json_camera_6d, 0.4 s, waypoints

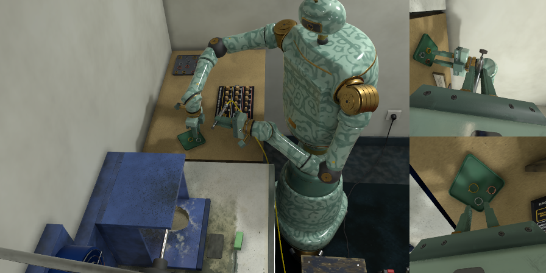R -38 -19 1823, 9 68 72, 29 -71 64, 28. L 56 -66 1638, -92 -21 34, -11 -69 -71, 15. Base. Camera 1358, -10 -69 -72
{"right": {"position": [-0.038, -0.019, 1.823], "rotation": [-0.953, -0.151, 0.262, 0.288, -0.714, 0.638], "gripper": 0.028}, "left": {"position": [0.056, -0.066, 1.638], "rotation": [-0.386, 0.690, -0.612, -0.106, -0.693, -0.714], "gripper": 0.015}, "base": [0.000, 0.000, 0.000]}

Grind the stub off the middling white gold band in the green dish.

{"right": {"position": [-0.036, -0.009, 1.836], "rotation": [-0.954, -0.150, 0.261, 0.287, -0.714, 0.639], "gripper": 0.028}, "left": {"position": [0.056, -0.066, 1.638], "rotation": [-0.384, 0.694, -0.609, -0.117, -0.691, -0.714], "gripper": 0.000}, "base": [0.000, 0.000, 0.000]}
